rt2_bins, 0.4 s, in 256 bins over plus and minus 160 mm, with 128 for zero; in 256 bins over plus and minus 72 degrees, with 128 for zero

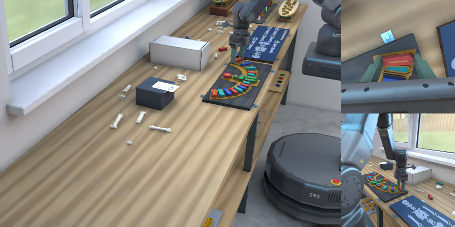R 458 201 35, 0 0 -100, -30 -95 0, 62. Base. Camera 28 2262 833, 30 -83 -47, -93 -36 3

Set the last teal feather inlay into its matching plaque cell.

0 128 128 136 128 128 128 84 128 128 128
